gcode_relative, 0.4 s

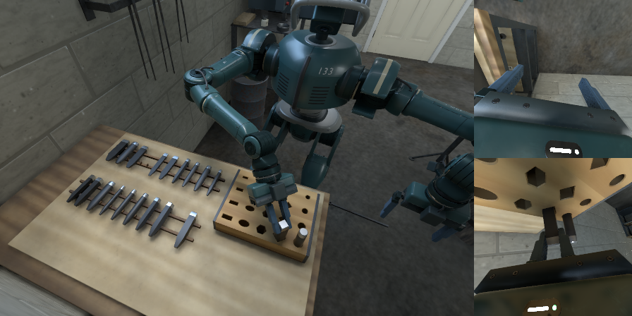R 560 147 118, 40 58 -70, -83 56 -1, 22. L 379 420 114, 0 0 -100, 0 100 0, 110. Base. Camera 852 190 664, -58 -35 -74, -53 85 1

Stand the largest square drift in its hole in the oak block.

T1 G91 G1 X0.2 Y0.6 Z-3.3 A0.0 B0.0 C0.2 S0.0
